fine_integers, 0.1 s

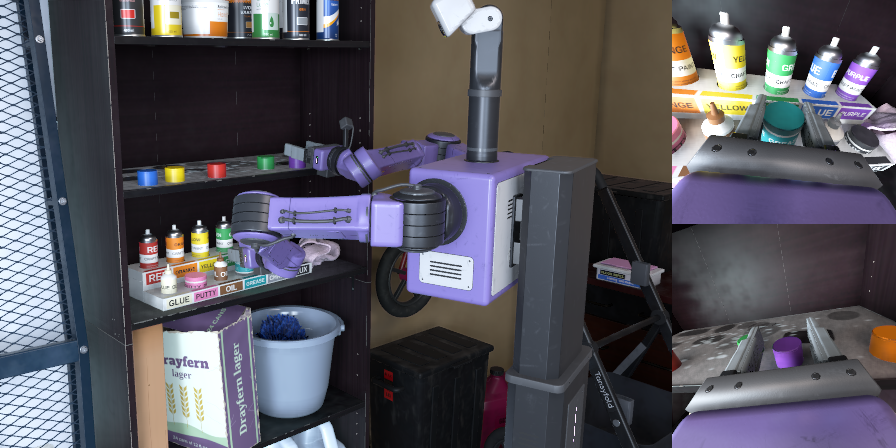R 564 -104 1200, 97 -19 12, -19 -98 0, 62. L 665 4 944, 91 -38 -15, -38 -92 0, 49. Base. Camera -499 1412 1422, 52 -83 -22, -85 -53 0
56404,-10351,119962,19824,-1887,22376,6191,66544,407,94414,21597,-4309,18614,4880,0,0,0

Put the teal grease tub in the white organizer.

57613,-10550,117945,19838,-1884,22379,6191,66560,404,93196,21599,-4317,18620,3910,0,-1,0
